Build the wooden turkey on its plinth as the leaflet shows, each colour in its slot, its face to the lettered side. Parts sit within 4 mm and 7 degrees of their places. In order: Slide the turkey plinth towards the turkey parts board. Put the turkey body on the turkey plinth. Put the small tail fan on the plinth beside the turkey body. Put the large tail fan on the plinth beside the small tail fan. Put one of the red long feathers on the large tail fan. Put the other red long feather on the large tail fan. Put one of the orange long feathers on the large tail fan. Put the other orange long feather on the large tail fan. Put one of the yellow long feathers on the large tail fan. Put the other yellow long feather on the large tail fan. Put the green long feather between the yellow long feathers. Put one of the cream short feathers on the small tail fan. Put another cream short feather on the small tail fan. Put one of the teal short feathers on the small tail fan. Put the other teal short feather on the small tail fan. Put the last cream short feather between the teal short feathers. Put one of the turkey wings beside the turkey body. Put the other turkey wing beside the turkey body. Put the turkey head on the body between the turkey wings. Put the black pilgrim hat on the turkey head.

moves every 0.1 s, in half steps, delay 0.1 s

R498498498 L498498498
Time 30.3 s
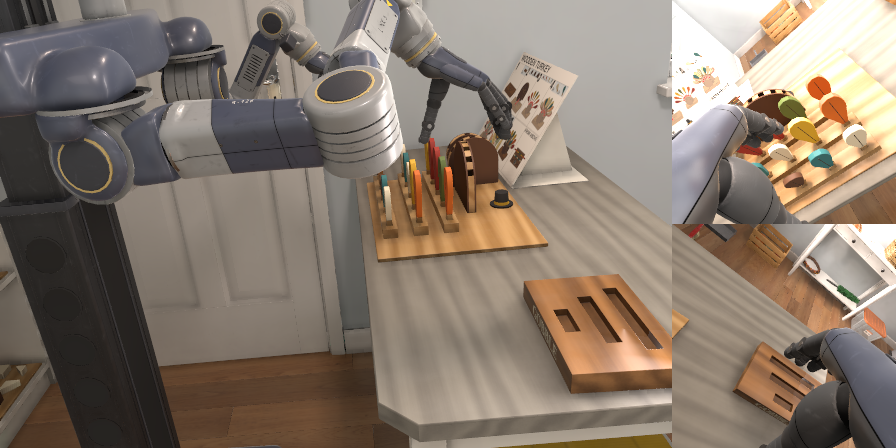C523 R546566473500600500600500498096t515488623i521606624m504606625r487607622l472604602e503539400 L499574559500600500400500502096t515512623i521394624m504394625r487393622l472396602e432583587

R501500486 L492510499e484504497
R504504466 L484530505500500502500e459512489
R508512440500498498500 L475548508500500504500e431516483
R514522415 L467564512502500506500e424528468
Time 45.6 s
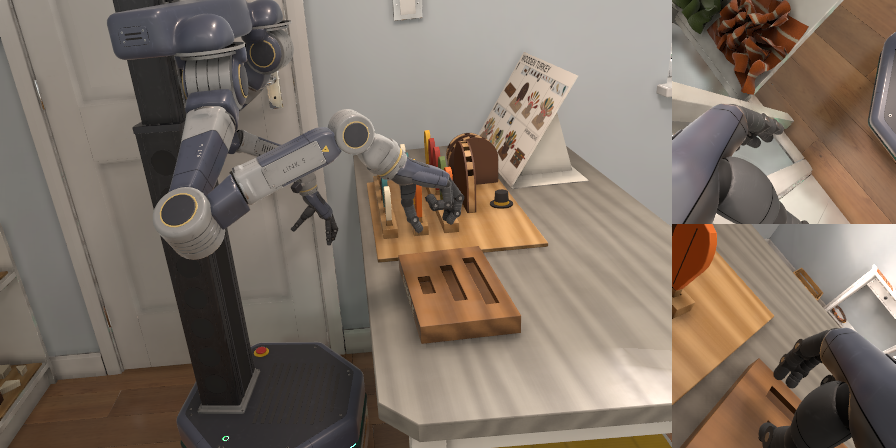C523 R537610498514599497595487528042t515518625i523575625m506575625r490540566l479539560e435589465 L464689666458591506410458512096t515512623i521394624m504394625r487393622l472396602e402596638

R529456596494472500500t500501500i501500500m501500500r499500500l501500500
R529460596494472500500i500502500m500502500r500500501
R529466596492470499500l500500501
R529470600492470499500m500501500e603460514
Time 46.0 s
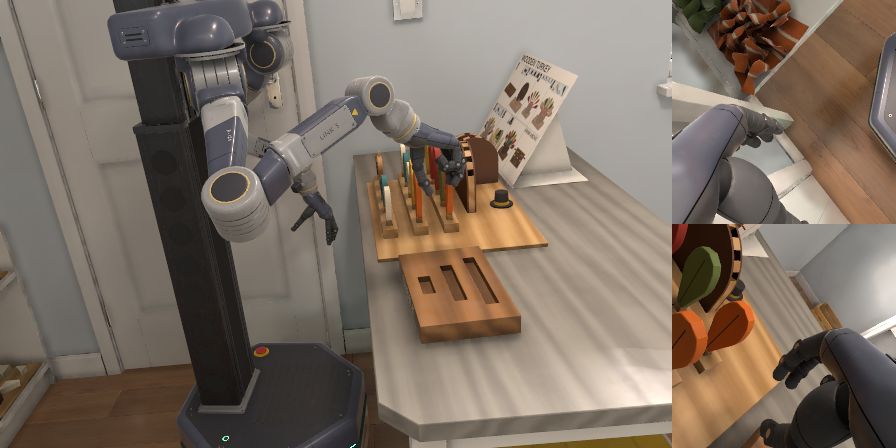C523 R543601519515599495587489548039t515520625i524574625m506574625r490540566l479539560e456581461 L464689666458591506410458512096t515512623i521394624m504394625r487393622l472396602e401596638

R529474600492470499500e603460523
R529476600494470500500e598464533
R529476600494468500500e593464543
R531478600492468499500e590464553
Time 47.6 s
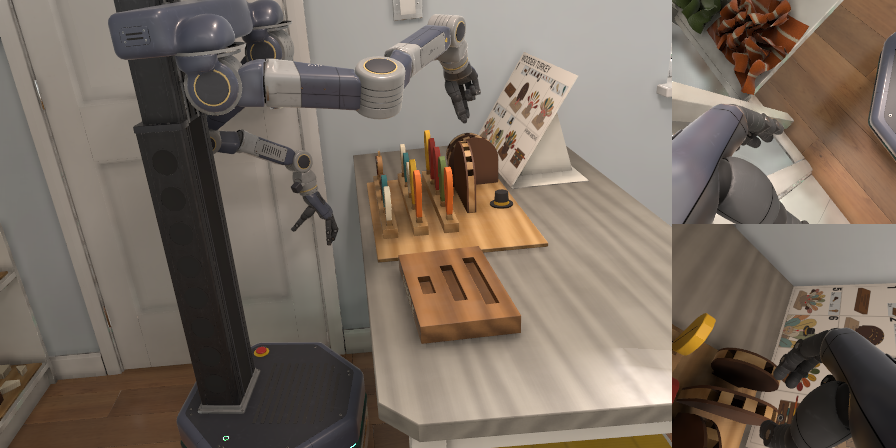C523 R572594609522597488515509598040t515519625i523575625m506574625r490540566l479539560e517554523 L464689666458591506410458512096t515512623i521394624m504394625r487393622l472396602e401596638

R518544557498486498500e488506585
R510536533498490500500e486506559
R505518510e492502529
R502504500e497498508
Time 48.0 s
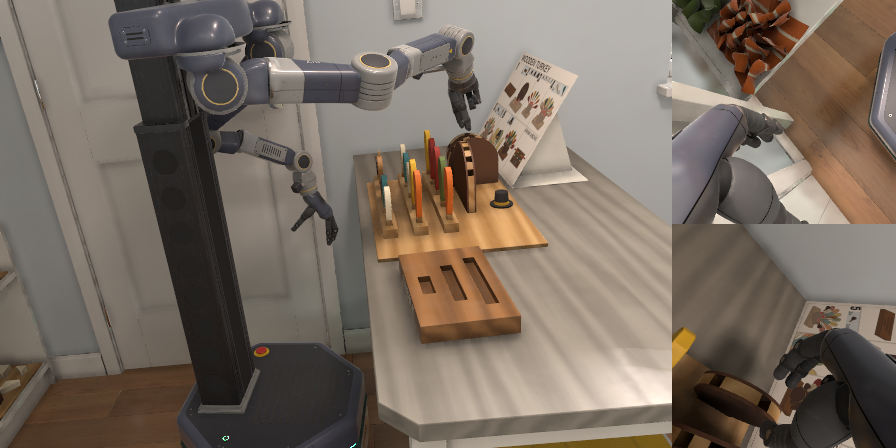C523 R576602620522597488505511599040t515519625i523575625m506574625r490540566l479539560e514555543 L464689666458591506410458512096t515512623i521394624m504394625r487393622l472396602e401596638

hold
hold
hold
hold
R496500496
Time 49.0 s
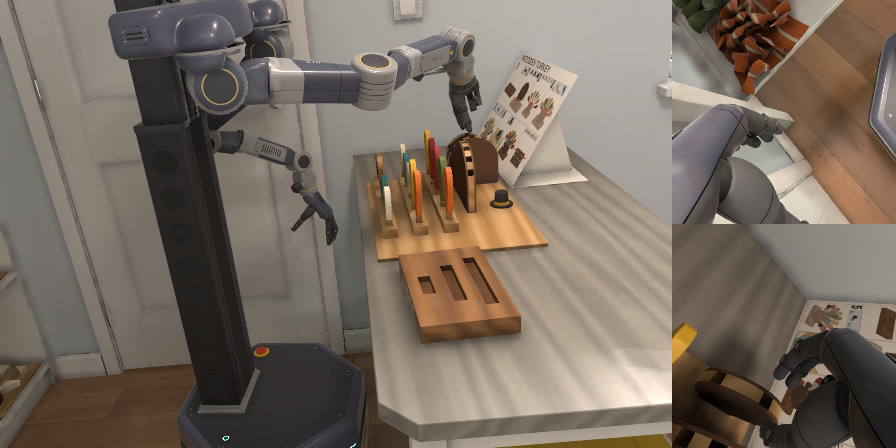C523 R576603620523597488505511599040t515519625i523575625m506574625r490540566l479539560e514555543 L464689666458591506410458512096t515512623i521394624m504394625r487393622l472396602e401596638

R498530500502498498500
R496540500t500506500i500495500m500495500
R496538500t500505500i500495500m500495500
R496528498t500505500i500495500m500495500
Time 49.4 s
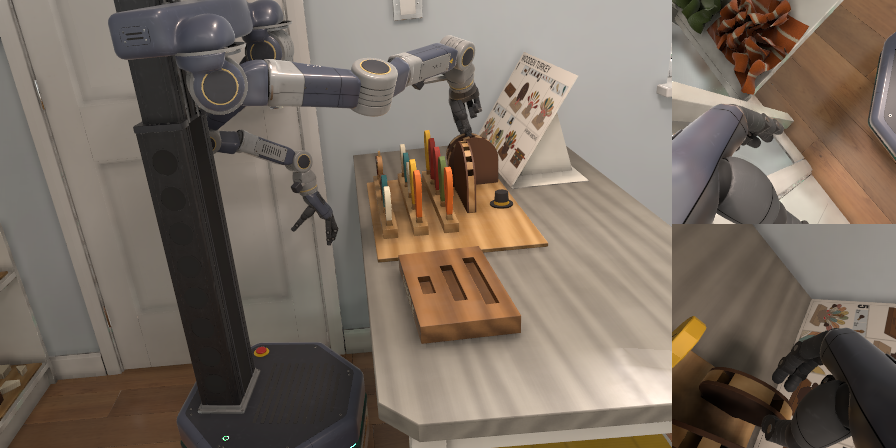C523 R576608620524597489505510599029t515525625i523570625m506569625r490540566l479539560e514558543 L464689666458591506410458512096t515512623i521394624m504394625r487393622l472396602e401596638

R498514498t500505500i500495500m500495500
R498504498t500505500i500495500m500495500
Rt500505500i500495500m500495500
R498500498t500502500i500499500m500499500
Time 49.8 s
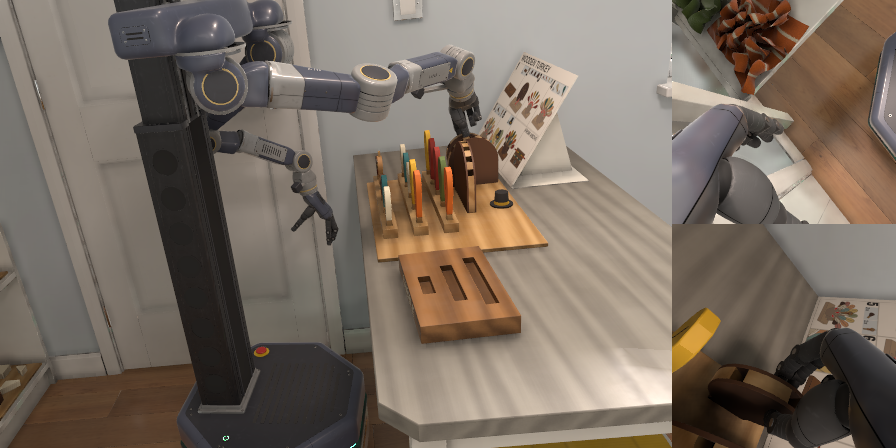C523 R576613620524597489504510599019t515530625i524564626m506564626r490540566l479539560e513560543 L464689666458591506410458512096t515512623i521394624m504394625r487393622l472396602e401596638

Rt501509497i500497499m500497498r500500499l500500499
Rt502517495i499494498m499494497r500500497l501500497
R498496498t502521493i499491497m499491496
R498478498500502498500t502519493r500500497l501500497
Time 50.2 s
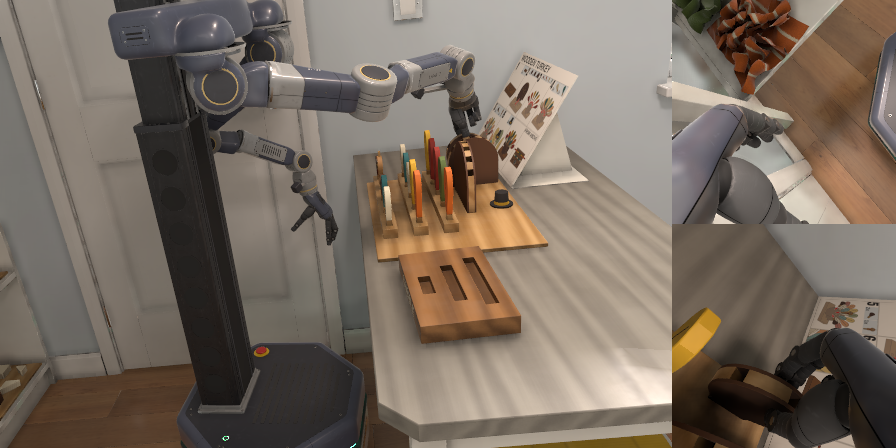C523 R576613620524597489505510599017t515531625i524563626m506563625r490540565l479539559e513560543 L464689666458591506410458512096t515512623i521394624m504394625r487393622l472396602e401596638

R498456498500506498500t502519493i498490496m500490496r500500497l501500497
R496432498500508498500i498490497
R496414498500512500500r500500497l500500498
R496402496500516500500e507448492
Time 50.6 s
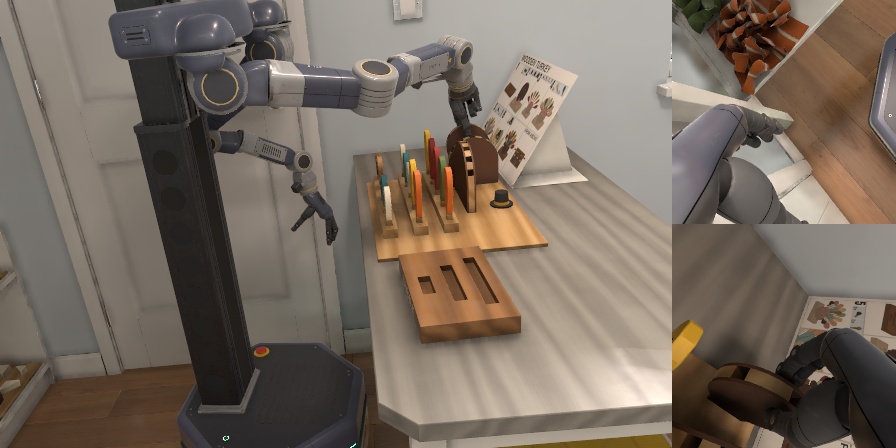C523 R576604620524596488508510599016t515532624i523563625m506563625r491540561l480539555e514557541 L464689666458591506410458512096t515512623i521394624m504394625r487393622l472396602e401596638

R492396493500518498500r499500497l500500498e507440486
R489394487500520498500
R485398479500520498500
R479410464500520498500r500501499l500501499
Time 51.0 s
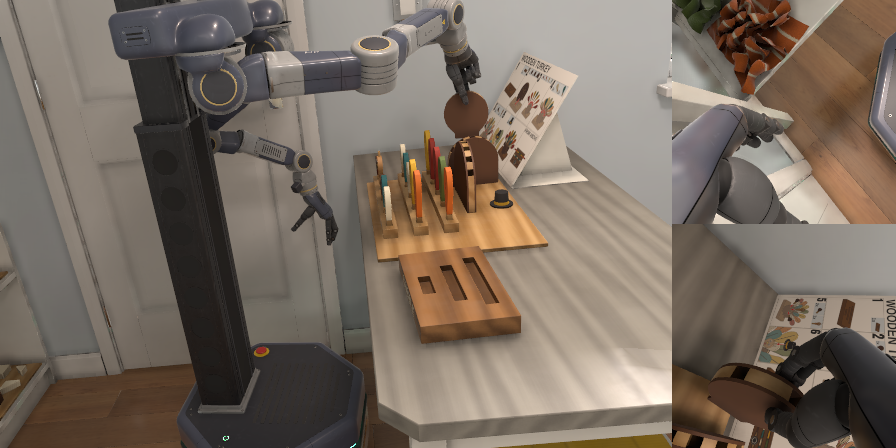C523 R575582619523596485522510597015t515532624i523563626m507563625r490540558l479539553e516545539 L464689666458591506410458512096t515512623i521394624m504394625r487393622l472396602e401596638

R472428450500520498500
R467458431500522498500
R464484415500522498500r500502499l500501499e501494408
R463500405500522498500e495502401
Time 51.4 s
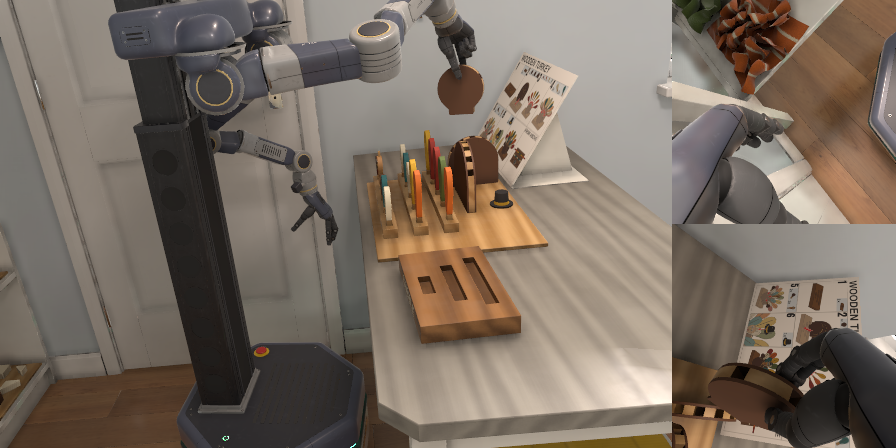C523 R569567608523596482537509592015t515532624i523563626m507563625r490540557l479540552e517539527 L464689666458591506410458512096t515512623i521394624m504394625r487393622l472396602e401596638

R465508401500524500500e487502403
R467510401500524500500
R469508400500524500500
R471508400500526498500
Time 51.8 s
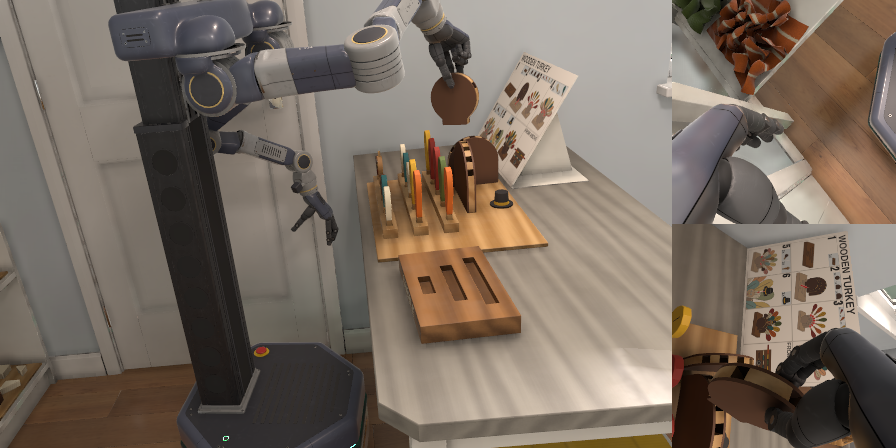C523 R562568587521595479553507584015t515532624i523563626m507563625r490542556l478541551e514539505 L464689666458591506410458512096t515512623i521394624m504394625r487393622l472396602e401596638

R471510400500526498500e466506419
R473510400500524498500e460508419
R473508398500524500500e455508425
R473510400500526500500e451510428
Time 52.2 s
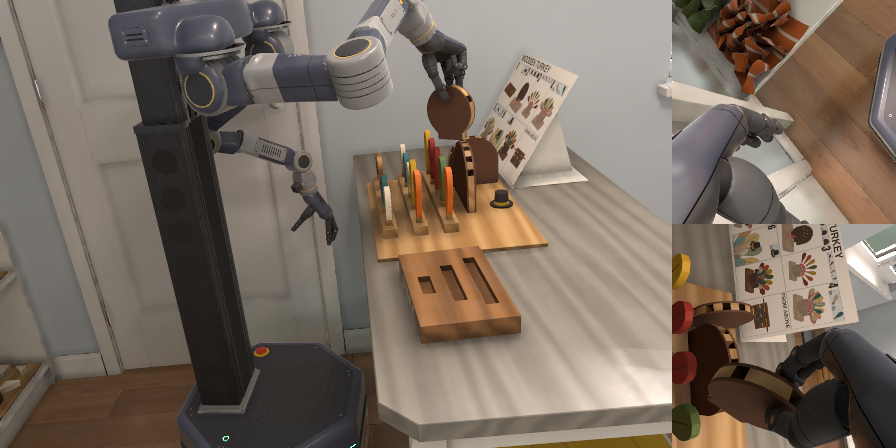C523 R556570564518595476569505572015t515532624i523563626m507563625r490542556l478541551e507542486 L464689666458591506410458512096t515512623i521394624m504394625r487393622l472396602e401596638

R473512400500526498500e447512434
R471512400498526498500e442514436
R471514402498526498500t501518494r499501499l500501500e436516439
R471516404500524498500e432518445
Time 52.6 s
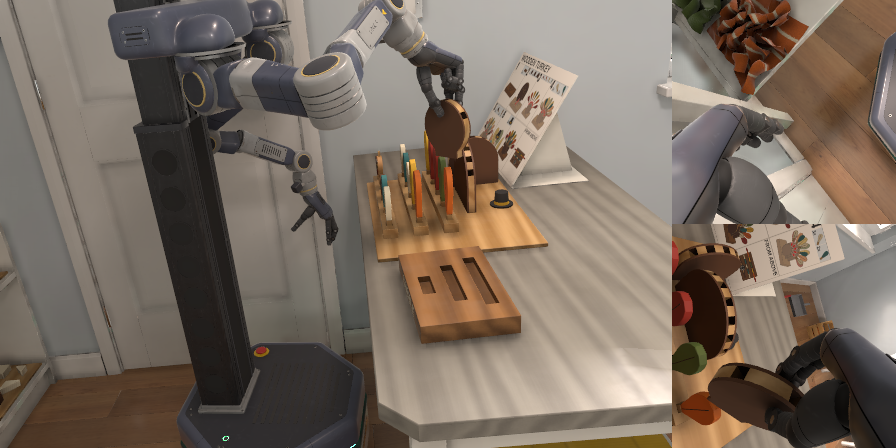C523 R550573542515595472582504557015t515532624i523563626m507563625r490542556l478541551e494545471 L464689666458591506410458512096t515512623i521394624m504394625r487393622l472396602e401596638

R469518402500524500500e424522444
R469520403500524500500e421526450
R469524405500524498500e417526458
R471524406500524498500
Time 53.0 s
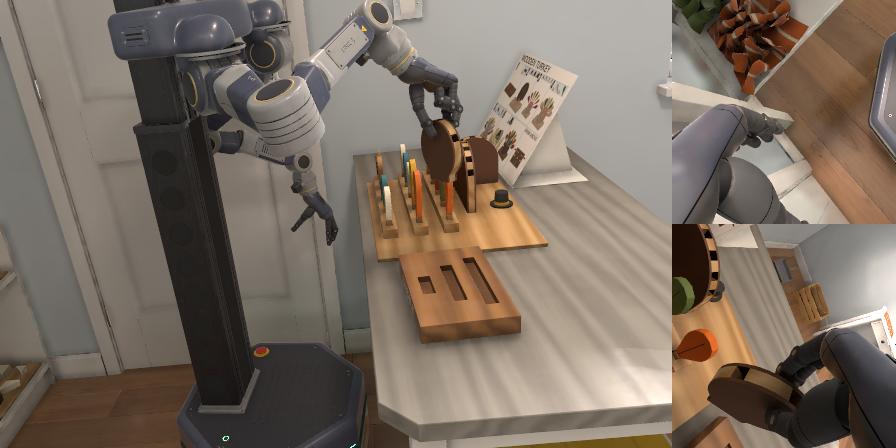C523 R543578520510595471591503541015t515532624i523563626m507563625r489543556l478542551e477550459 L464689666458591506410458512096t515512623i521394624m504394625r487393622l472396602e401596638

R471528406498522498500
R471532408498520498500
R471534408500520498500e411530488
R470538410500522498500e412530494
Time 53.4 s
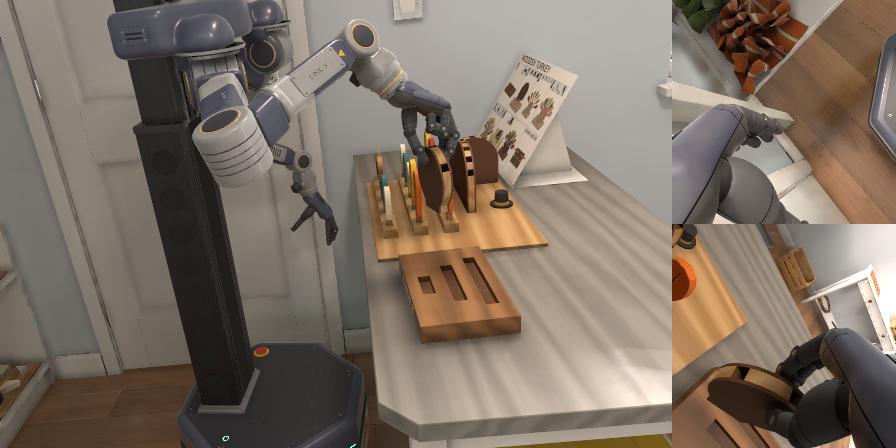C523 R537584499507595469597501525015t515532624i523563626m507563625r489543556l478542551e457558452 L464689666458591506410458512096t515512623i521394624m504394625r487393622l472396602e402596638

R472544412500520498500e419534504
R476552422500518500500e427538509
R479558432498516500500e439538514
R487552459498510498500e459536515
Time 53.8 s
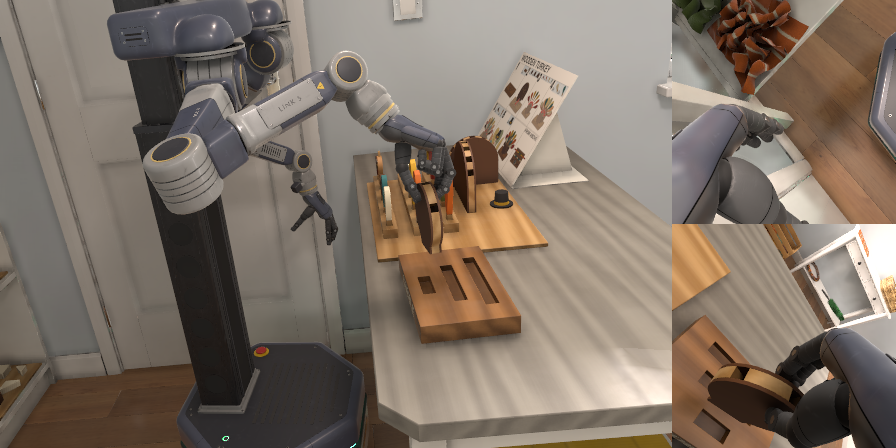C523 R531594480503595469600500510015t515532624i523563626m507563625r489543556l478542551e439565453 L464689666458591506410458512096t515512623i521394624m504394625r487393622l472396602e401596638

R493540483500506498500e475524510
R498522498
hold
hold
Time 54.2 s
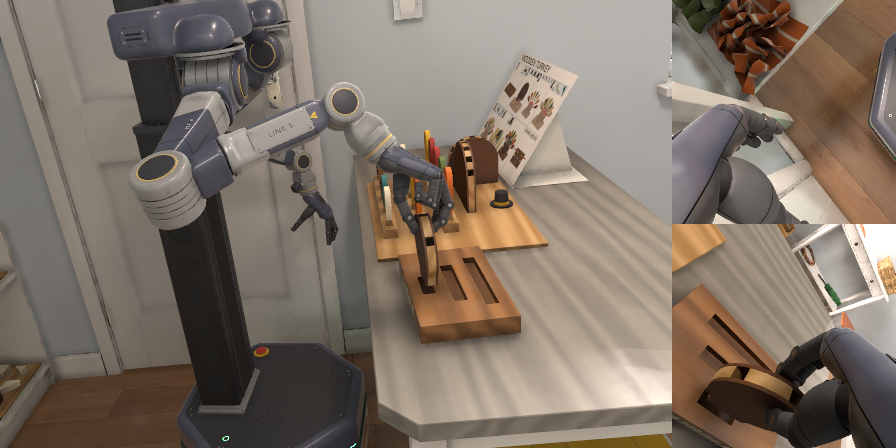C523 R529604474502595469600499504015t515532624i523563626m507563625r489543556l478542551e433571455 L464689666458591506410458512096t515512623i521394624m504394625r487393622l472396602e401596638

R498498502
hold
R498502502498500504500
R496506502498500506500
R496508500
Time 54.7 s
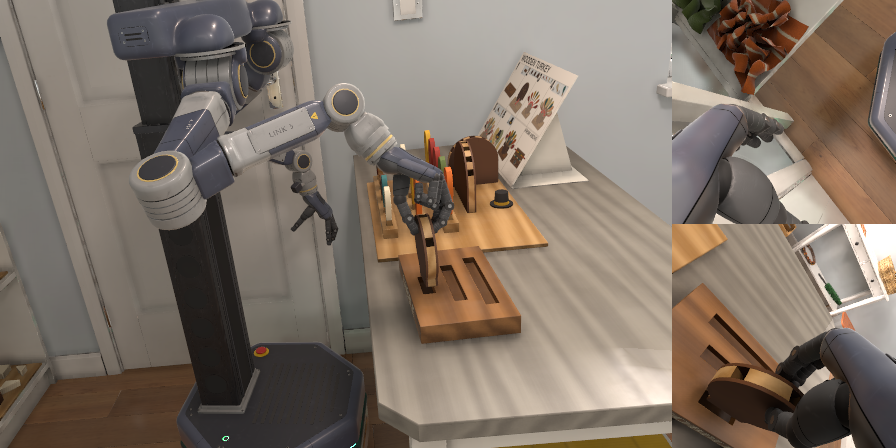C523 R529604474501595468600500504015t515532624i523563626m507563625r489543556l478542551e433571455 L464689666458591506410458512096t515512623i521394624m504394625r487393622l472396602e401596638

R498510502500500502500
R498510502
R500508504
R500506502502500500500
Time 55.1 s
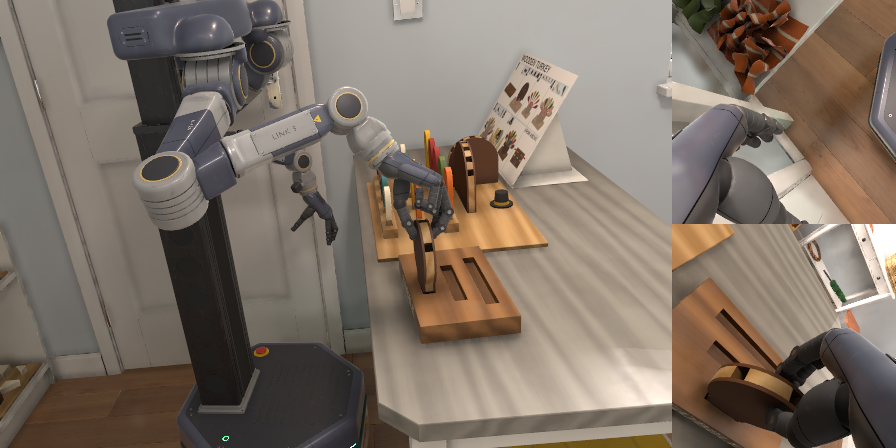C523 R528607474499595468600502504015t515532624i523563626m507563625r489543556l478542551e434571455 L464689666458591506410458512096t515512623i521394624m504394625r487393622l472396602e401596638

R498506498506500500500
R498504494508500501500
R501504492508500499500
R500506494506500500500
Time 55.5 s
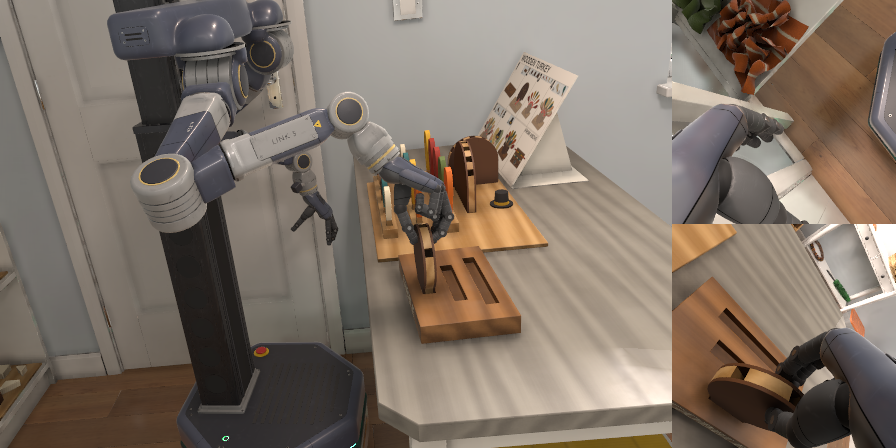C523 R528608473499596471600503505015t515532624i523563626m507563625r489543556l478542551e433572456 L464689666458591506410458512096t515512623i521394624m504394625r487393622l472396602e401596638

R498506498504500500500
hold
R498502502
hold
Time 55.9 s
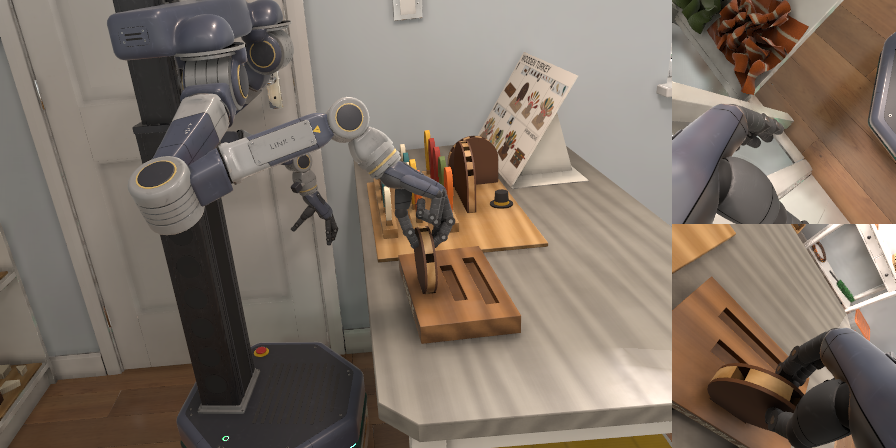C523 R528610472499597475600502505015t515532624i523563626m507563625r489543556l478542551e431573456 L464689666458591506410458512096t515512623i521394624m504394625r487393622l472396602e402596638

hold
Rt501513496i499492497m499492497
R500504500t500504499i500497499m500497499
Rt500499500i500501500m500501500
R498500502t500498500i500503500m500502500
R498496502t500498500i500504500m500504500
R498486500t500497500i500504500m500504500
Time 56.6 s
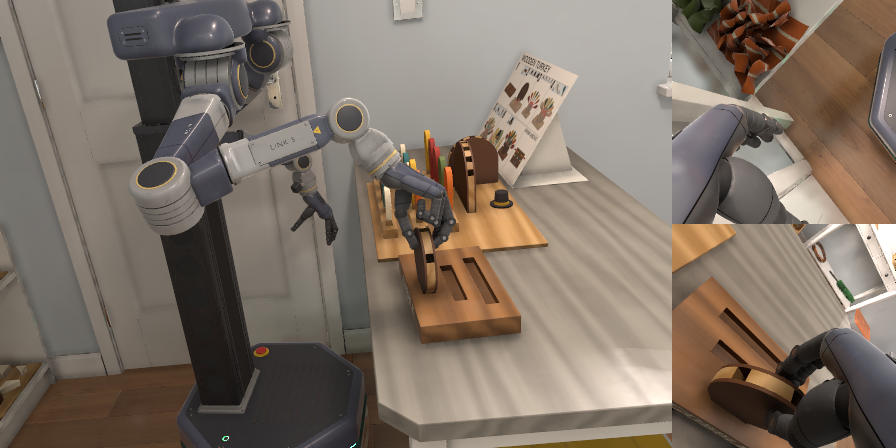C523 R528610472499597475600502505019t514530624i524564625m506564625r489543556l478542551e431574456 L464689666458591506410458512096t515512623i521394624m504394625r487393622l472396602e402596638

R498464500t501490500i500509500m500509500r500498504l501498503
R498444504r500499504l500499503
R503436518500492500500r500498507l500499504e519460483
R509438537500484500500
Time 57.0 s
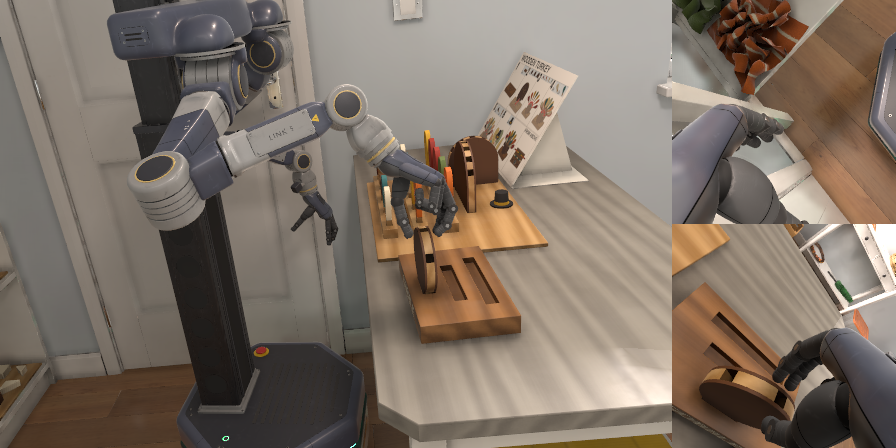C523 R528603472499597475600502504036t515522624i524573625m506573625r490541559l478541553e433570455 L464689666458591506410458512096t515512623i521394624m504394625r487393622l472396602e401596638

R518448561500480500500r500500504l501498504
R526458582500476500500r500500502
R529470592502472500500r500500502l501499503e569474495
R531478595502470500500
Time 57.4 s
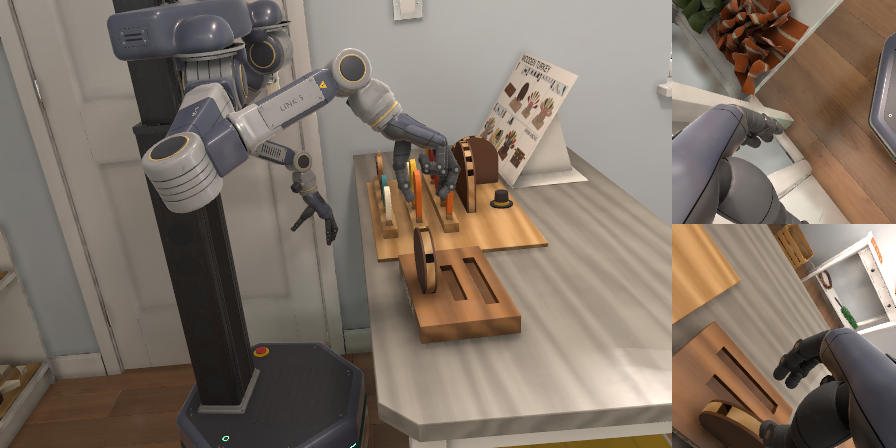C523 R532591485503597475598502519040t515519624i524574625m506574625r490541564l478539558e443563452 L464689666458591506410458512096t515512623i521394624m504394625r487393622l472396602e401596638

R531486595502470498500
R531494597502468498500r500500501
R533498597502468498500e575494517
R533502597500466498500e575492521
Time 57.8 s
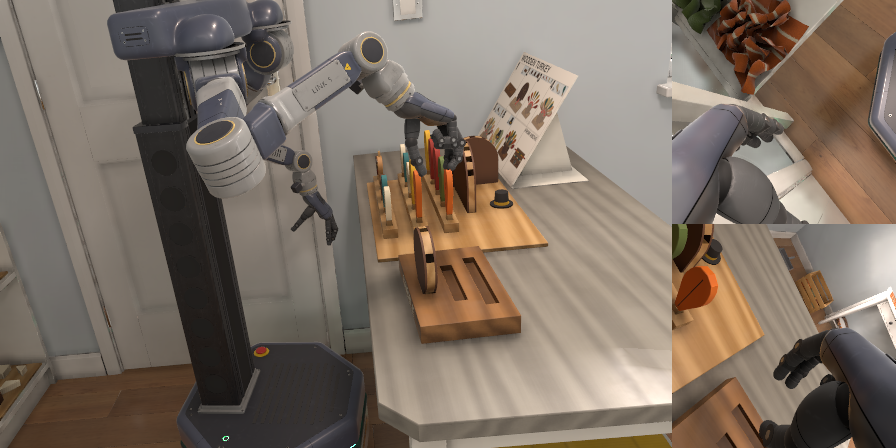C523 R540588506509597477591502542040t515519624i524574625m506574625r490540566l479539559e459560453 L464689666458591506410458512096t515512623i521394624m504394625r487393622l472396602e401596638

R531504597500466498500e574496527
R531506595502466500500e572502533
R531506595502464500500e569502537
R531506595502464498500e567504543
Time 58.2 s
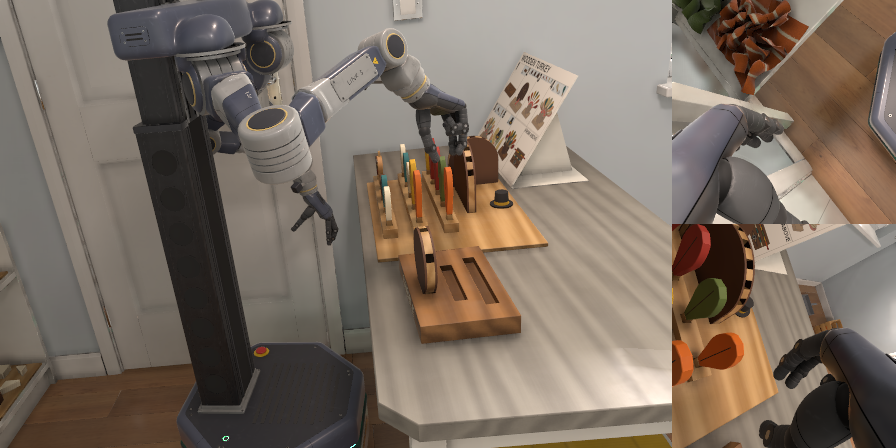C523 R548589527514597481577501564040t515519624i524574625m506574625r490540566l479539559e476559459 L464689666458591506410458512096t515512623i521394624m504394625r487393622l472396602e401596638

R531504595502466498500e565500545
R531504595502466498500
R531504595502464498500
R531502597502464498500
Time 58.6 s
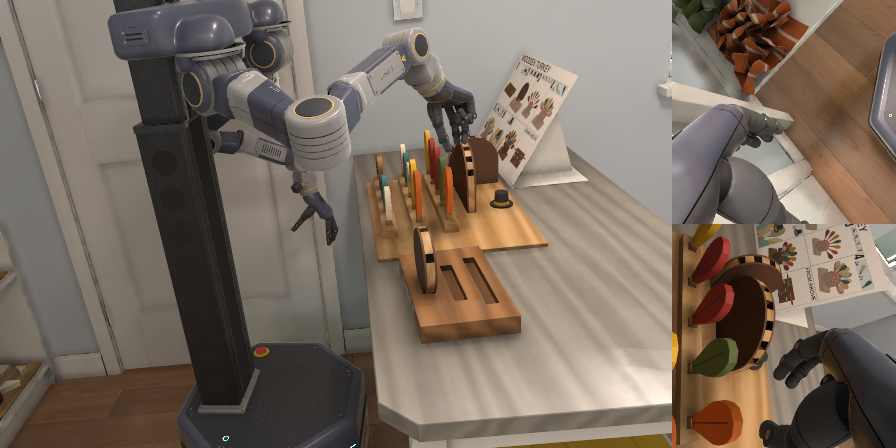C523 R556591548519597486557500582040t515519624i524574625m506574625r490540566l479539559e492559470 L464689666458591506410458512096t515512623i521394624m504394625r487393622l472396602e401596638

R531504595502466498500e555502568
R531504595502468498500e551500572
R531506595502468498500e547498576
R531508595502470498500e542500581
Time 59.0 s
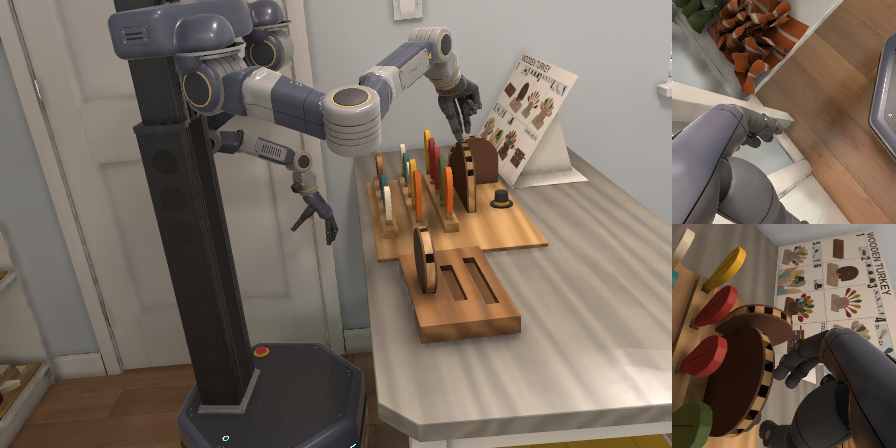C523 R563592570522597493533499594040t515519624i524574625m506574625r490540566l479539559e505559485 L464689666458591506410458512096t515512623i521394624m504394625r487393622l472396602e401596638

R533508593502470498500e538502589
R531512593502472498500e531500593
R530520588502474498500e523502594
R528526580502478498500e515506593
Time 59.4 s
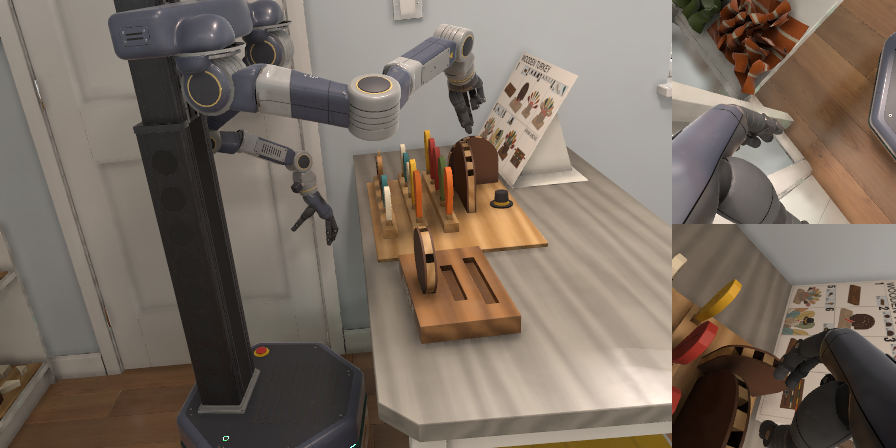C523 R571594591523597499511498599040t515519624i524574625m506574625r490540566l479539559e513558505 L464689666458591506410458512096t515512623i521394624m504394625r487393622l472396602e401596638

R520528560502484498500e509504573
R512524535502490498500
R505514512
hold
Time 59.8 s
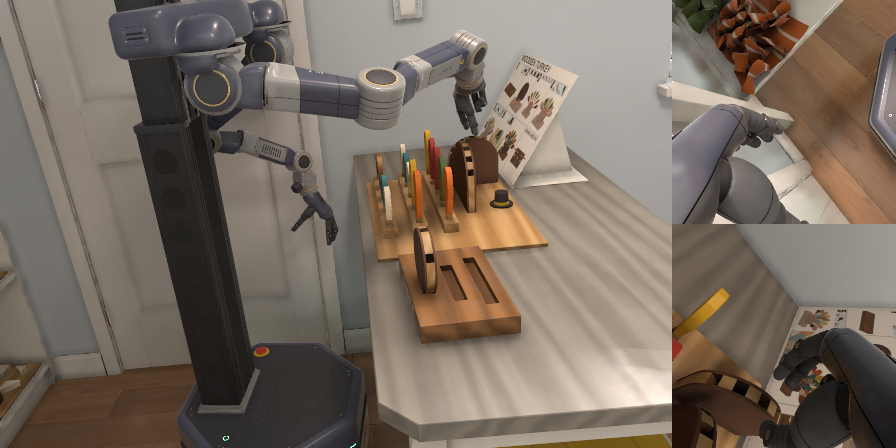C523 R576600605524597503498497600040t515519624i524574625m506574625r490540566l479539559e516559522 L464689666458591506410458512096t515512623i521394624m504394625r487393622l472396602e401596638

R498498498500500498500
hold
R498500498t500504500i500496500m500496500
R498510498500498500500t500505500i500495500m500495500
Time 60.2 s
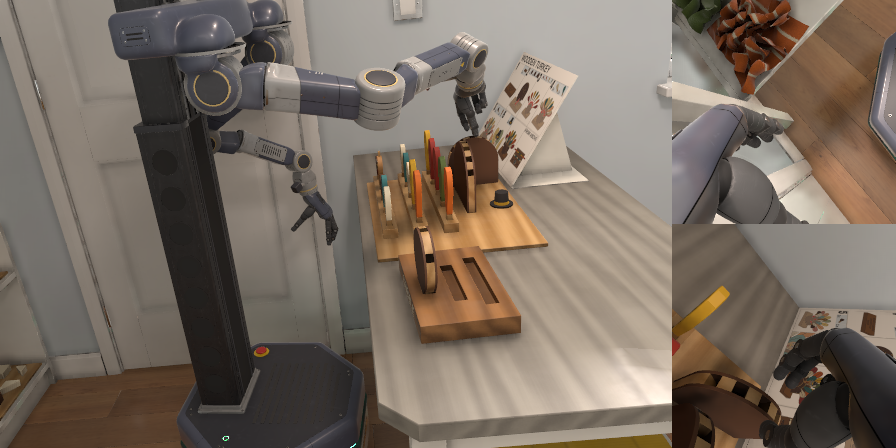C523 R577601606524597504497497600040t515519624i524574625m506574625r490540566l479539559e516560522 L464689666458591506410458512096t515512623i521394624m504394625r487393622l472396602e401596638

R498522498t500505500i500495500m500495500
R498528498t500504500i500495500m500495500
R498530498t500504500i500495500m500495500
R496522500t500504500i500495500m500495500
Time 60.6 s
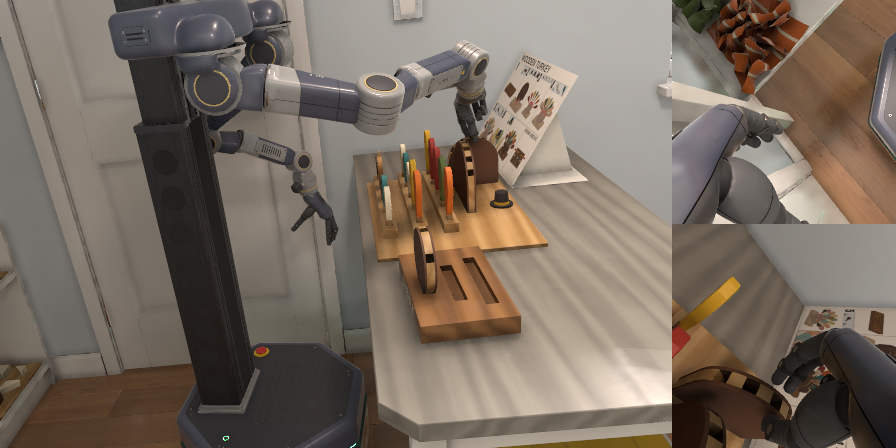C523 R577606606524597504496497600027t515525624i524567625m506567625r490540566l479539559e515562523 L464689666458591506410458512096t515512623i521394624m504394625r487393622l472396602e401596638

R496512500t500504500i500495500m500495500
Rt500504500i500495500m500495500
Rt500505500i500495500m500495500
R498498498t500501500i500499500m500499500
